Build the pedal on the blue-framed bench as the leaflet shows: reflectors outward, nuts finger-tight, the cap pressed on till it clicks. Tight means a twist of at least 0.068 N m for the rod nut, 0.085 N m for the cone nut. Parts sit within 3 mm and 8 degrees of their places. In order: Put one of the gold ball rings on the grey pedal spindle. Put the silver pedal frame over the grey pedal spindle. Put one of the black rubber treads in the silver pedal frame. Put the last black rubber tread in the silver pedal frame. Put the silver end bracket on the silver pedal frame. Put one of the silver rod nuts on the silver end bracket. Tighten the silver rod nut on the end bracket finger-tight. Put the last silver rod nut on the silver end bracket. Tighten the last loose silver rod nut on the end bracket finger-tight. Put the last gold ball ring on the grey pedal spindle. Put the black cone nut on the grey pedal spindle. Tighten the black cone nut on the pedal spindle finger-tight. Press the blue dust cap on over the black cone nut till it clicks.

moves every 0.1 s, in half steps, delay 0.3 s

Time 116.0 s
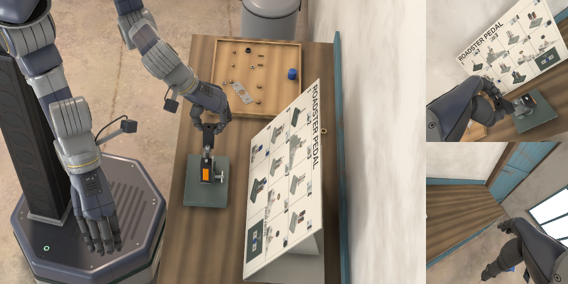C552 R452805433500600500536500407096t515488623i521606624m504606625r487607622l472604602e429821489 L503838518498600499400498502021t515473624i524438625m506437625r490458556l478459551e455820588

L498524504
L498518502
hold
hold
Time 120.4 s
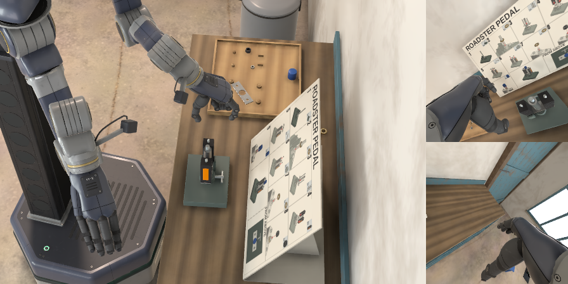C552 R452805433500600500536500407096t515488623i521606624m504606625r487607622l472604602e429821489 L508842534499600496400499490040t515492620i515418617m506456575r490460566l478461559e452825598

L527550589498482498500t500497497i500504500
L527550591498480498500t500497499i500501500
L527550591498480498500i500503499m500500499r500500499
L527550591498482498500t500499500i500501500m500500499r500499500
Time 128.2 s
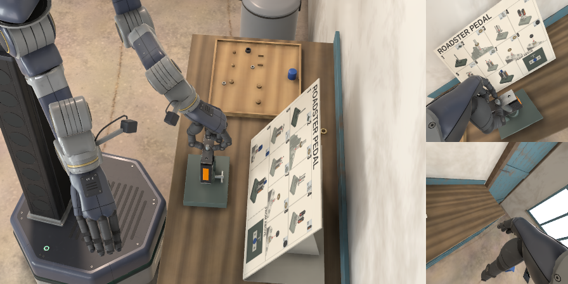C552 R452805433500600500536500407096t515488623i521606624m504606625r487607622l472604602e429821489 L502848512494599487400495507011t518472607i518436608m506455563r490457556l478458551e453822592

hold
L498506502
L498512502
L498512504
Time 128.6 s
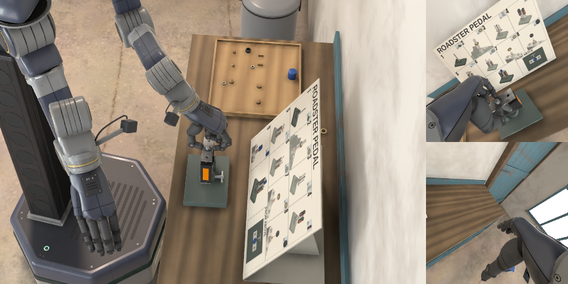C552 R452805433500600500536500407096t515488623i521606624m504606625r487607622l472604602e429821489 L502849512494599487400495507011t518472607i518436608m506455563r490457556l478458551e453822592

L498512504
hold
hold
L498506504
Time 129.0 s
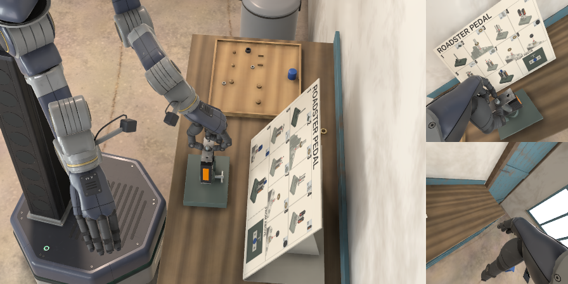C552 R452805433500600500536500407096t515488623i521606624m504606625r487607622l472604602e429821489 L502849512495599486400496507012t518473607i518436607m506455563r490457556l478458551e453822592

L498502504
L498500502
L498498502
L498498502504500500500
L498496502508500498500
L498496502510500497500
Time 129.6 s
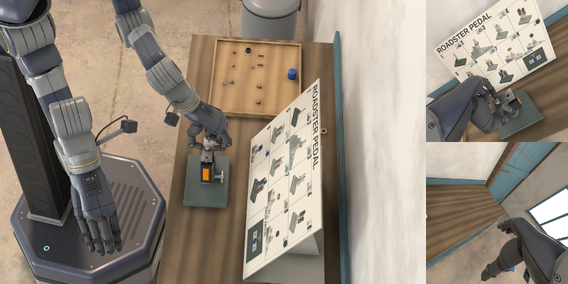C552 R452805433500600500536500407096t515488623i521606624m504606625r487607622l472604602e429821489 L502849512494599487400495507012t518473607i518436608m506455563r490457556l478458551e453822592

L498496502512500499500
L498496502512502499500
L498496502512502497500
L500496502510500497500
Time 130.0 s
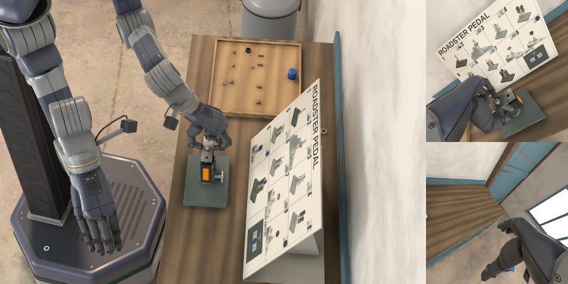C552 R452805433500600500536500407096t515488623i521606624m504606625r487607622l472604602e429821489 L502849512495600494400496507012t518473607i518436608m506455563r490457556l478458551e454820589

L498496502510500499500
hold
Lt500491495i501509496
hold
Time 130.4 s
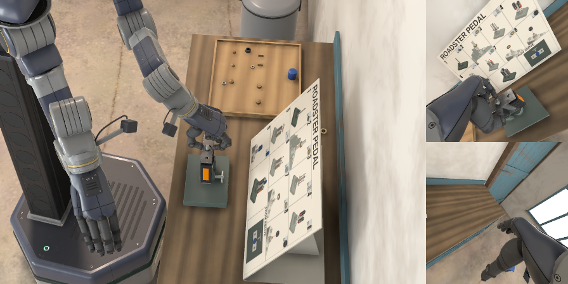C552 R452805433500600500536500407096t515488623i521606624m504606625r487607622l472604602e429821489 L502848512496600503400496507012t518473608i518436608m506455563r490457556l478458551e455818586

hold
L498500500
hold
hold
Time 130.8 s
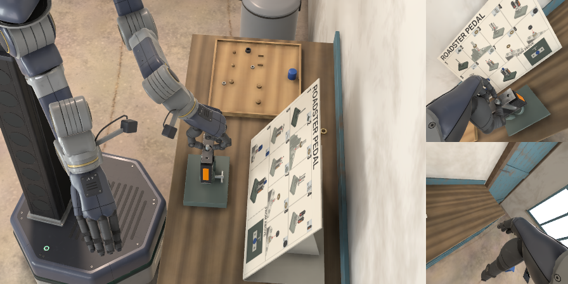C552 R452805433500600500536500407096t515488623i521606624m504606625r487607622l472604602e429821489 L502848512496600503400496507011t518472607i518436608m506455563r490457556l478458551e455818586

L498500502
L498504502
L498506502
hold
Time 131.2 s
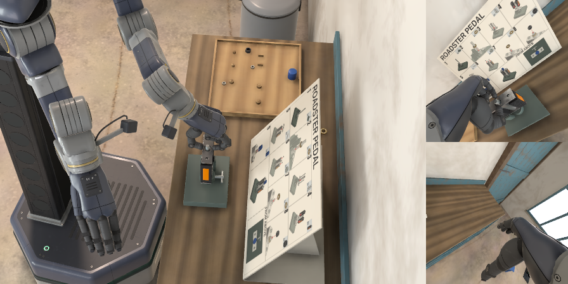C552 R452805433500600500536500407096t515488623i521606624m504606625r487607622l472604602e429821489 L502848512496600503400496507011t518472607i518436608m506455563r490457556l478458551e456818585

hold
hold
L500498502
L498498502504500498500
L498498502506500498500
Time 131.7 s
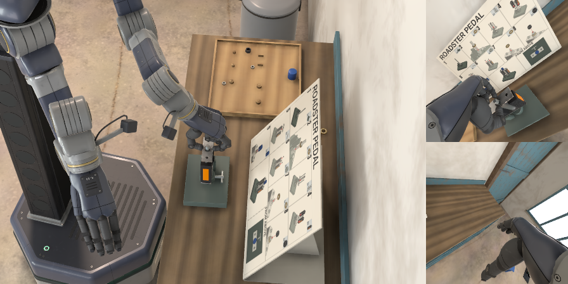C552 R452805433500600500536500407096t515488623i521606624m504606625r487607622l472604602e429821489 L502849512496600503400496507011t518472607i518436608m506455563r490457556l478458551e455818585

L498496500508502498500
L498496500508502496500
L498498500508502496500
L498498500506500498500
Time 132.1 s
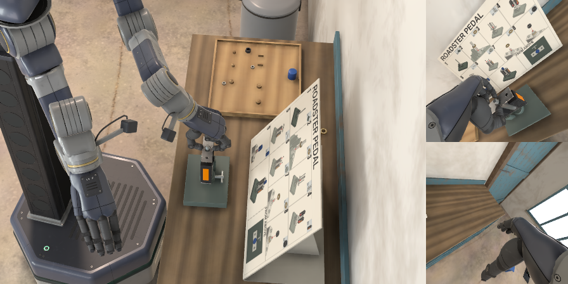C552 R452805433500600500536500407096t515488623i521606624m504606625r487607622l472604602e429821489 L502849512497600506400497507011t518472607i518436608m506455563r490457556l478458551e456817585

L498496502504500498500
hold
hold
L498500504496500500500
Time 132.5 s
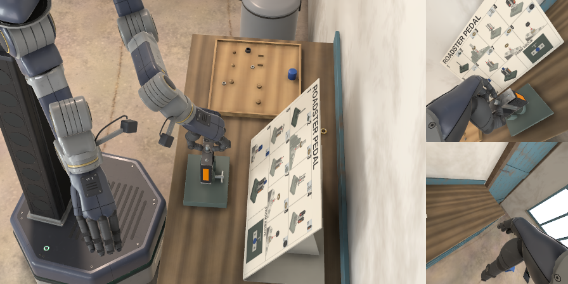C552 R452805433500600500536500407096t515488623i521606624m504606625r487607622l472604602e429821489 L502848512500599512400499508011t518472607i517436608m506455563r490457556l478458551e456816583

L498500506492502500500
L498502506490502501500
L500502504490500501500
L500502502490500501500
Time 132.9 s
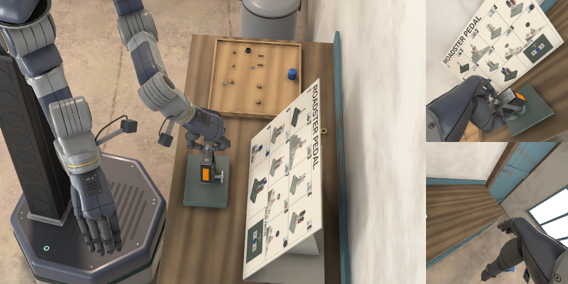C552 R452805433500600500536500407096t515488623i521606624m504606625r487607622l472604602e429821489 L502849512500599511400499508011t518472607i517436608m506455563r490457556l478458551e456816583

L498502502492500500500
hold
L498498502498500500500
hold
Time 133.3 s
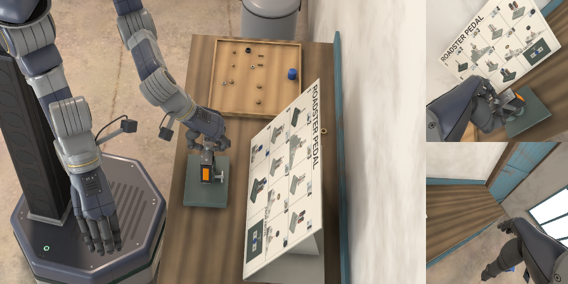C552 R452805433500600500536500407096t515488623i521606624m504606625r487607622l472604602e429821489 L502849512500600503400499509011t518472607i517436608m506455563r490457556l478458551e455819586

L498500504
hold
L498502502
L498504502
L498504502
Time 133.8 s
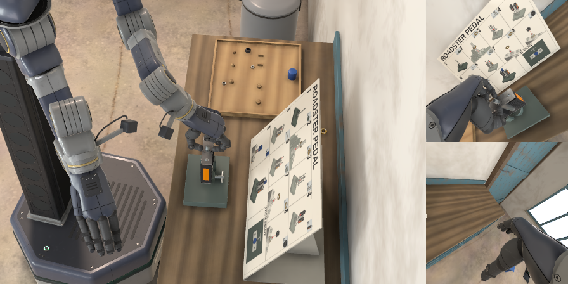C552 R452805433500600500536500407096t515488623i521606624m504606625r487607622l472604602e429821489 L502849512500600502400499509011t518472607i517436608m506455563r490457556l478458551e455819587

L498504502
Lt499492496i502510495
hold
hold
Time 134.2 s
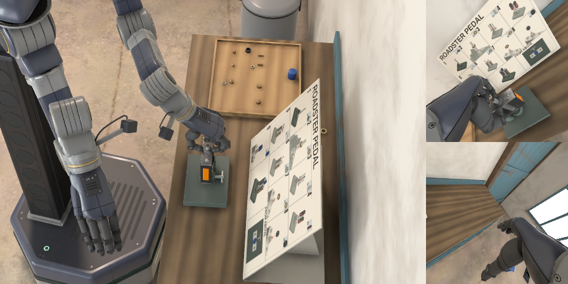C552 R452805433500600500536500407096t515488623i521606624m504606625r487607622l472604602e429821489 L502850512500600502400499509011t518472607i517436608m506455563r490457556l478458551e455819587

Lt499496498i501505498
Lt501500500i499500500
Lt500502500i500498500
Lt500504500i500497500
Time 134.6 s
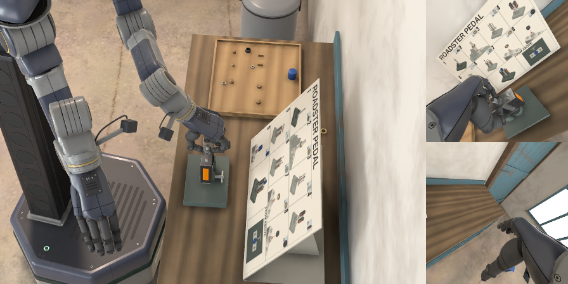C552 R452805433500600500536500407096t515488623i521606624m504606625r487607622l472604602e429821489 L502851512500600502400500509011t518472607i518436608m506455563r490457556l478458551e454819587

Lt499505500i499496500
Lt499504500i499494500m500501505r500501502l500500502
Li499495499m500502507r500502506l501502505
Li500497499m500501509r500501504l500501503
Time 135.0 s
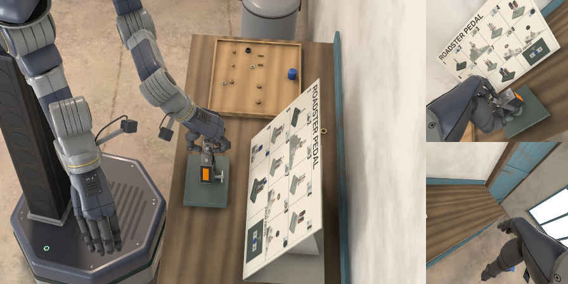C552 R452805433500600500536500407096t515488623i521606624m504606625r487607622l472604602e429821489 L502851512500600502400499509017t518476607i517433608m506455563r490457556l478458551e454819587

Lt500500499m500500506r501503504l501502505
Lm500499504r501502504l501501504
L500488502l501501503
L498468502r500500502l500500502
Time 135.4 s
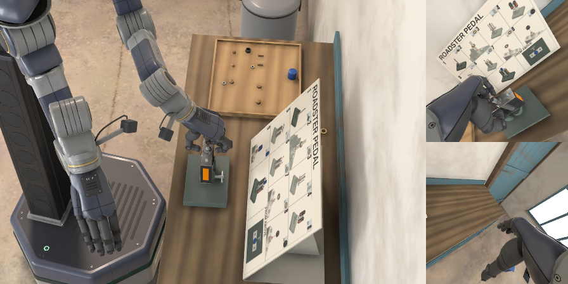C552 R452805433500600500536500407096t515488623i521606624m504606625r487607622l472604602e429821489 L502851512500600502400499509020t517478607i517428608m506457572r490459561l478460555e454819587

L498456504m500500501r499500502
L498454502r499499501
L500466502r500499501
Lr500499501
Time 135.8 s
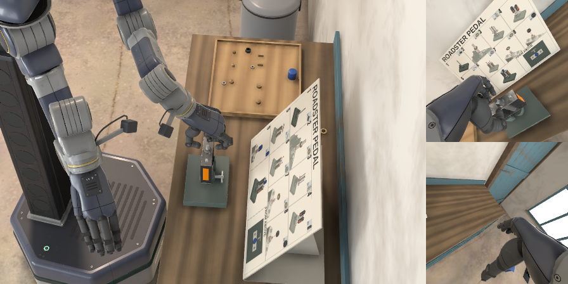C552 R452805433500600500536500407096t515488623i521606624m504606625r487607622l472604602e429821489 L502846512500600502400500509020t517478606i517428608m506456573r491461564l479461559e455819587

hold
L498498502
hold
L503502518t500495500i500505500
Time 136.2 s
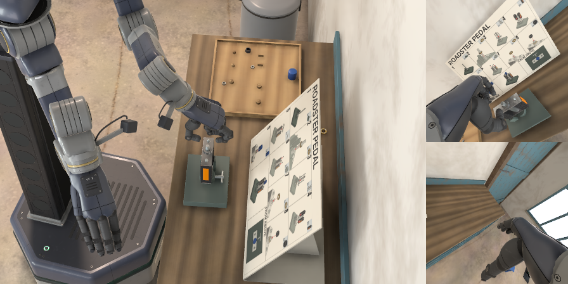C552 R452805433500600500536500407096t515488623i521606624m504606625r487607622l472604602e429821489 L502841512500600502400499509020t517478606i517428608m506456574r490460566l478461559e456818585

L513512545498504500500
L520520571496508500500i500505500
L525524587496510500500i500504500
L527526593498510500500t500499500
L527528593498510500500t500498500
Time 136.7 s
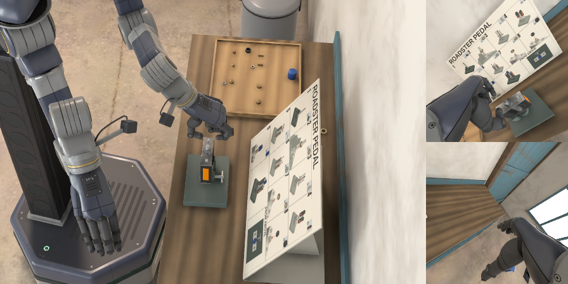C552 R452805433500600500536500407096t515488623i521606624m504606625r487607622l472604602e429821489 L503842516500600501401499510015t517474606i517432608m506456574r490460566l478461559e455820589

L527528591496510500500t500501500i500502500
L529528591496510500500t500497499i501505498m500500498r500500498l501500499
L529528593498512500500t500499500i500501500m500501500r500501500l501500500
L527526593498512502500i500499500m500500501r500500501
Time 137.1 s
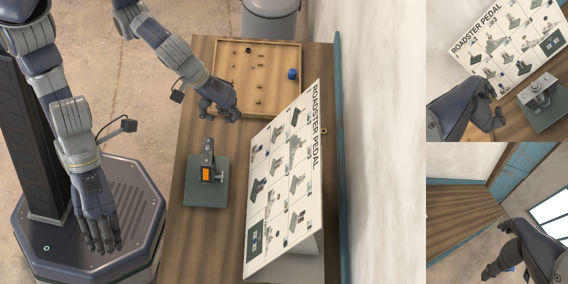C552 R452805433500600500536500407096t515488623i521606624m504606625r487607622l472604602e429821489 L509848536499600499402499518011t517472606i517435608m506456574r490460566l478461559e449827605

L527526593496510502500r500500501l500500501
L527528593496510500500
L527528593498510500500i500499500
L527526593498510500500
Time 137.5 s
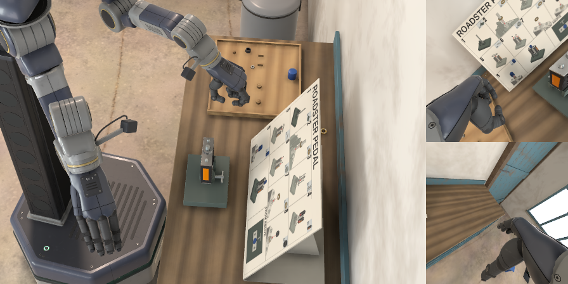C552 R452805433500600500536500407096t515488623i521606624m504606625r487607622l472604602e429821489 L516854556498600497404499527008t517470606i518437607m506457574r490460566l479461559e440831617

L527528593496510500500
L529528593496510500500
L529528593498512500500
L529526591498512500500
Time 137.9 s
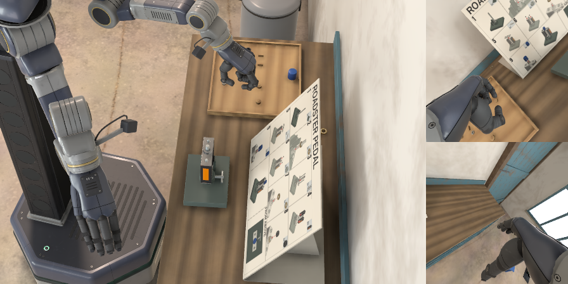C552 R452805433500600500536500407096t515488623i521606624m504606625r487607622l472604602e429821489 L522861576497600494406499534009t517471606i518435608m506456575r490460566l479461560e432831621

L527528591498510500500
L527530591498510500500
L520536575498510500500
L513542547
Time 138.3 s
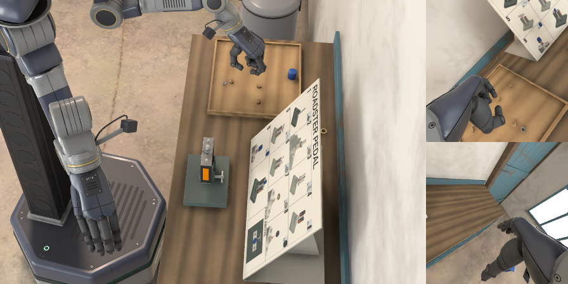C552 R452805433500600500536500407096t515488623i521606624m504606625r487607622l472604602e429821489 L529867596496600492409500542010t517471606i518435608m506456575r490460566l479461560e433831620

L505536522500502500500
L500516508
hold
hold
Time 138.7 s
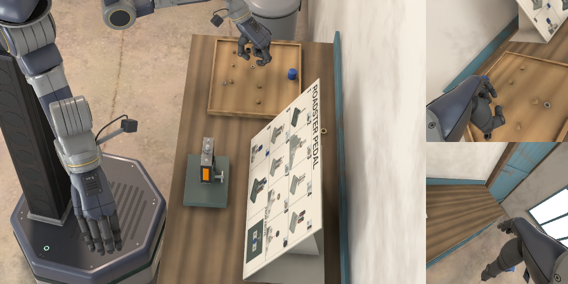C552 R452805433500600500536500407096t515488623i521606624m504606625r487607622l472604602e429821489 L534876613495599490412500547010t517471606i518435608m506456575r490460566l479461560e440831619

hold
hold
L498510498500502500500
L498520498500504500500
L500520498
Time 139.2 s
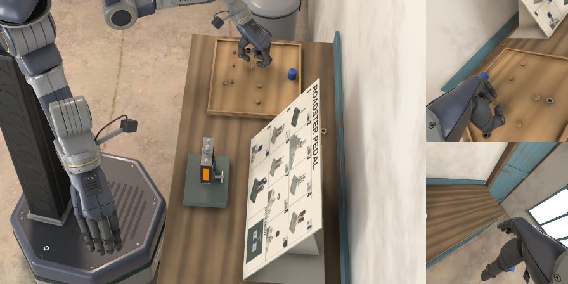C552 R452805433500600500536500407096t515488623i521606624m504606625r487607622l472604602e429821489 L534877613495599490412500548010t517471606i518435608m506456575r490460566l479461560e440831619

L500514500
L498508500
L498502502
hold
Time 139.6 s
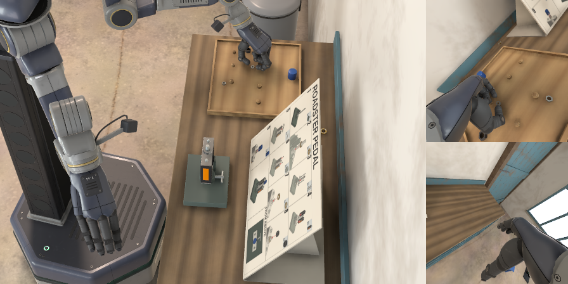C552 R452805433500600500536500407096t515488623i521606624m504606625r487607622l472604602e429821489 L534881612495599491413500549010t517471606i518435608m506456575r490460566l479461560e440831619

hold
Lt500496500i500504500
Lt500495500i500505500
hold
Li500505500
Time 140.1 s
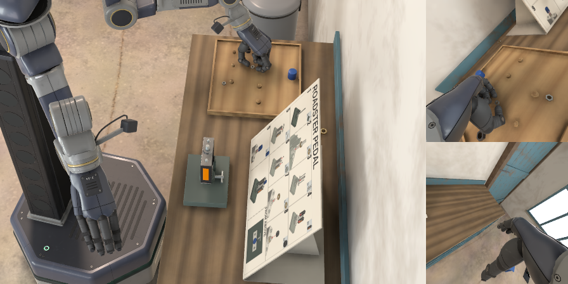C552 R452805433500600500536500407096t515488623i521606624m504606625r487607622l472604602e429821489 L534882612495599491413500549009t517471606i518435608m506456575r490460566l479461560e440831619

Li500505500
Lt500499500i500505500
Lt501498500i501505500
Lt500499500i500503500
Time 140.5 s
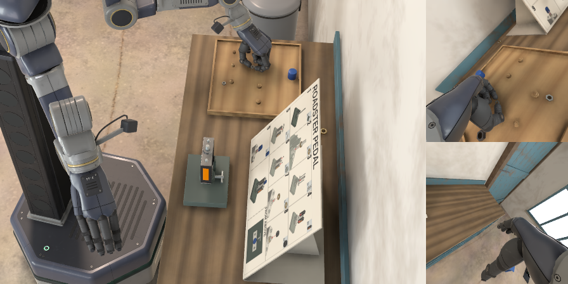C552 R452805433500600500536500407096t515488623i521606624m504606625r487607622l472604602e429821489 L534882612495599491413500549002t517466606i518440608m506456574r490460566l479461560e440831619

Lt501498499i501503498m500500499r500500499l500500499
Lt501497498i501503497m500500497r500500498l500500498
Lt501495498i501505497r500500497l500500497
Lt500495498m500500497r500500497
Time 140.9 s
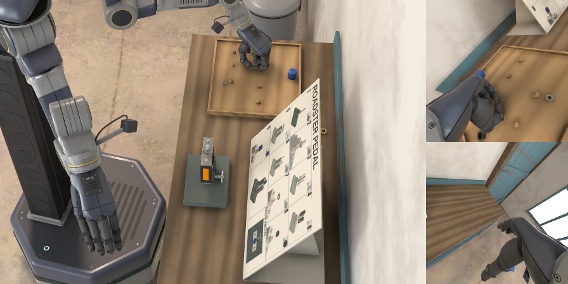C552 R452805433500600500536500407096t515488623i521606624m504606625r487607622l472604602e429821489 L534882612495599491413500549000t517465607i519444609m506456574r490460566l479461560e440831619

Lt500494498i501506498m500500497r500500497l501500498
Lt500494497i501506497m500500497l501499498
Lt500493496i501507496m500500497r500499498l501499498
hold
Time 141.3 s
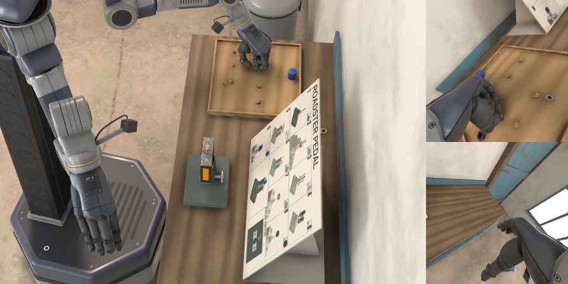C552 R452805433500600500536500407096t515488623i521606624m504606625r487607622l472604602e429821489 L534882612495599491413500549000t518465606i519445608m506456571r490460563l478461557e440831619

L498496500t501491496i502508496m500500497r500499498l500500498
L498476500
L500458502t501490495i501509495m500500497r500499497l500500498
L500468502t501490495i501510494m500499498l500499498
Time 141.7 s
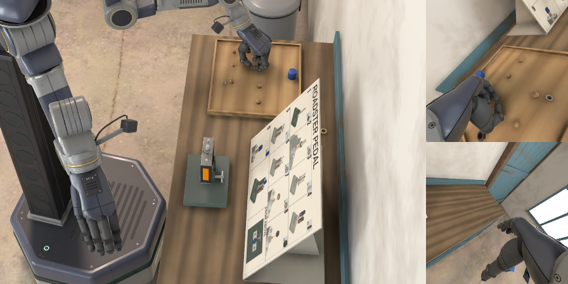C552 R452805433500600500536500407096t515488623i521606624m504606625r487607622l472604602e429821489 L534882612495599491413500549000t517465606i519445608m506456568r490459561l479460555e440831619

hold
L498498500m500499499r499499498l500499499
hold
L498496496t502492496i494507495m500500499l500499499
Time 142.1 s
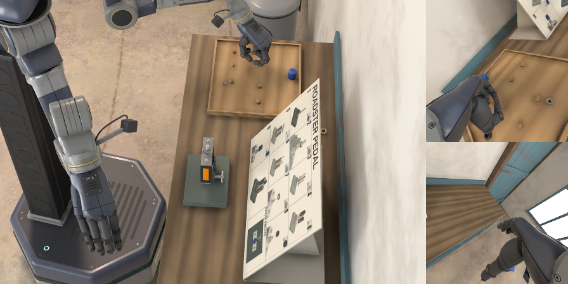C552 R452805433500600500536500407096t515488623i521606624m504606625r487607622l472604602e429821489 L534876612495599491413500549000t517465607i520445609m506456564r490458558l479459553e440831619

L488486473498490500500t503495498i494504497m500500499r500499499
L479476445494480500500
L472470427492472500500t503494497
L467464416492468500500t502493496i500506496
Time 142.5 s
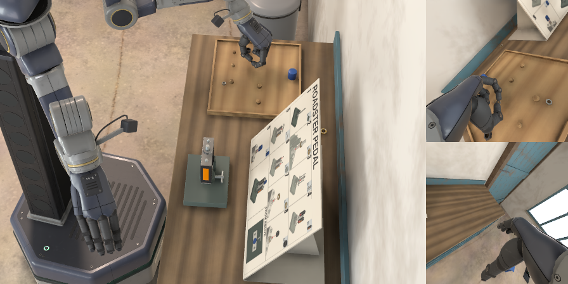C552 R452805433500600500536500407096t515488623i521606624m504606625r487607622l472604602e429821489 L534875612495599491413500549000t516464606i525446609m506455563r490458556l478458551e440831619

L467462412492468498500t501492495i500507495
L469462412490468499500t502491495i501508495
L467462412490468501500t502490494i502509494
L467462412490466501500t501489494i502510494
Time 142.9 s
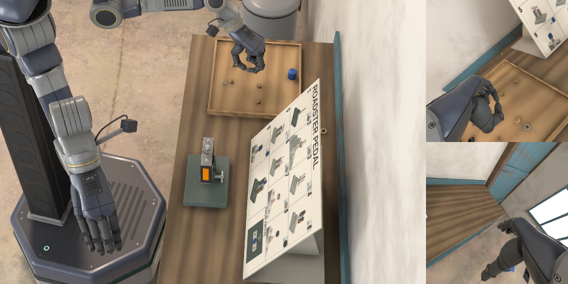C552 R452805433500600500536500407096t515488623i521606624m504606625r487607622l472604602e429821489 L529869596497599485405502531000t518465607i519445609m506455563r490457556l478458551e430831621

L467462412490466499500t501489494
L467462412490466499500
L467462412492466498500
L467462412492468496500
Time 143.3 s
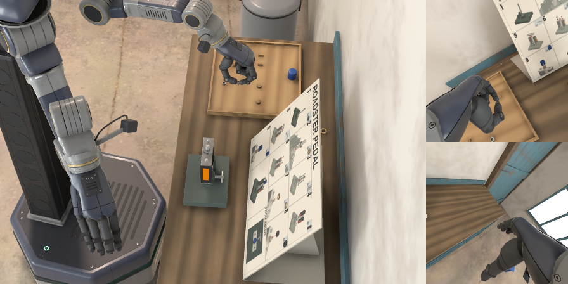C552 R452805433500600500536500407096t515488623i521606624m504606625r487607622l472604602e429821489 L521860573503597478400504503000t518465607i519445609m506455563r490457556l478458551e427831624

L467462412492468496500
L467462412492466496500
L467462412492466496500
L467462412492468496500
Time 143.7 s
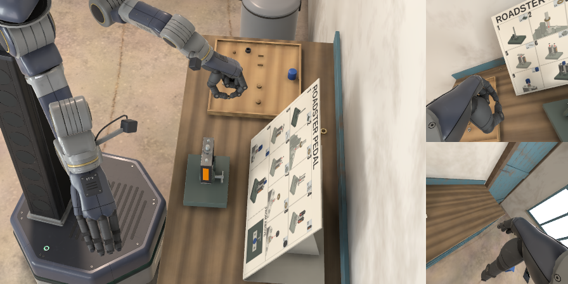C552 R452805433500600500536500407096t515488623i521606624m504606625r487607622l472604602e429821489 L515852555510596474402505481000t518465607i519445609m506455563r490457556l478458551e435831621

L467464414492468496500
L467470418492470496500
L472486435494476496500
L482506455496484498500
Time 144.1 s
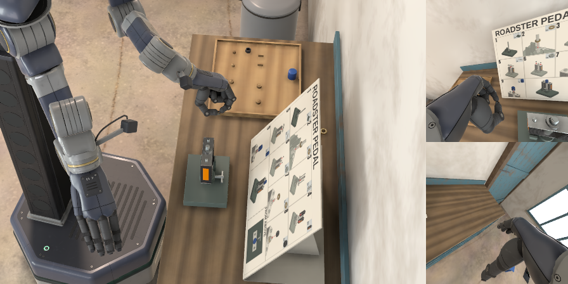C552 R452805433500600500536500407096t515488623i521606624m504606625r487607622l472604602e429821489 L507843532522594472412507454000t518465607i519445609m506455563r490457556l478458551e450826601

L491524478496492500500
L498534496498498500500
L498524504
hold
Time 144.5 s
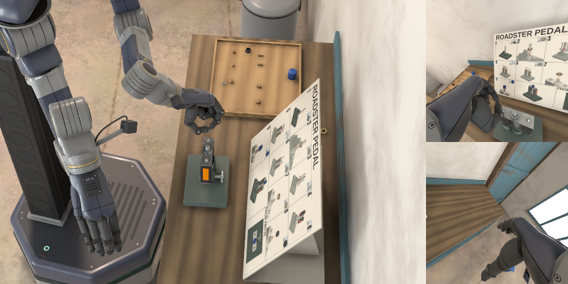C552 R452805433500600500536500407096t515488623i521606624m504606625r487607622l472604602e429821489 L503841520528592473420507440000t518465607i519445609m506455563r490457556l478458551e452822590

L498500502
hold
hold
L500500500506500504500
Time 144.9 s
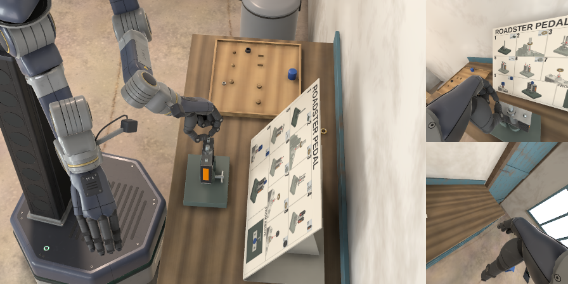C552 R452805433500600500536500407096t515488623i521606624m504606625r487607622l472604602e429821489 L503846519529592473421507439000t518465607i519445609m506455563r490457556l478458551e451822591

L502502498512500507500
L502502498513498509500
L500504500510498507500
L498508502506500504500
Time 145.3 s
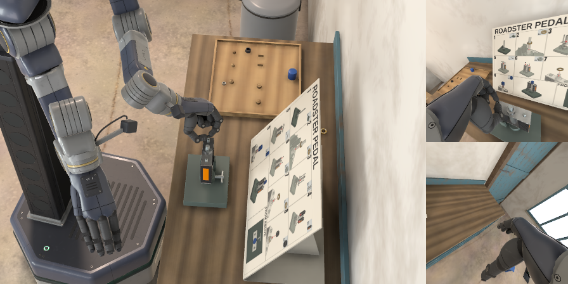C552 R452805433500600500536500407096t515488623i521606624m504606625r487607622l472604602e429821489 L503846519527593476421507440000t518465607i519445609m506455563r490457556l478458551e452821588

L498510502
hold
hold
hold
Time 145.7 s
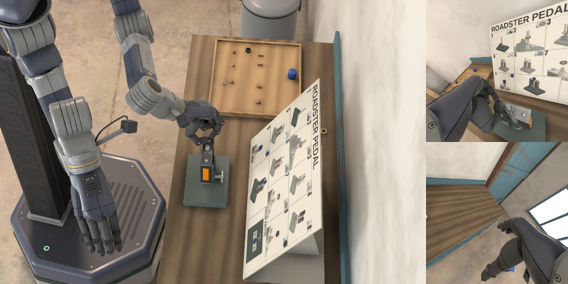C552 R452805433500600500536500407096t515488623i521606624m504606625r487607622l472604602e429821489 L503848518523596482421508440000t518465607i519445609m506455563r490457556l478458551e453819586

L500502502500524500500
L502502502500548500500
L500502504500556500500
L500502502500558500500
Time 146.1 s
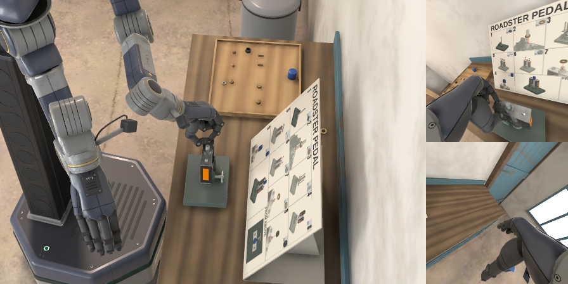C552 R452805433500600500536500407096t515488623i521606624m504606625r487607622l472604602e429821489 L503849518523596482421508440000t518465607i519445609m506455563r490457556l478458551e453819586

L500502500500558500500t500490495i502511493
L500502500500556500500
L500502500500556500500
L500500500500554498500
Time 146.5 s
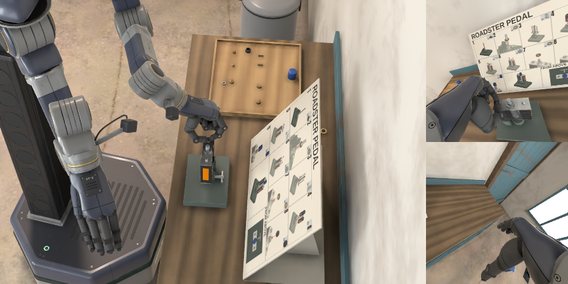C552 R452805433500600500536500407096t515488623i521606624m504606625r487607622l472604602e429821489 L503849518512596474402507480000t519465607i519445609m506455563r490457556l478458551e451826601

L500500502498534498500
L500500502
hold
hold
